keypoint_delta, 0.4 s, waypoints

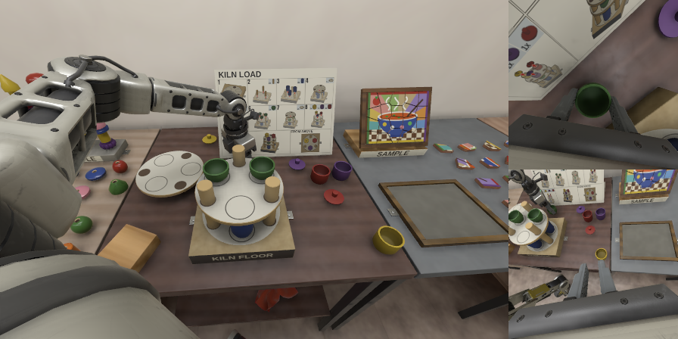R 330 197 135, -21 77 61, 95 1 32, 19. L -38 438 514, 10 99 8, 62 0 -79, 57. Base. Head 32 43. Camera 472, 0 68 74, 100 0 0

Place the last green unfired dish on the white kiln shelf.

R500500500 L501344461496499505503499496 B500500500 E500499
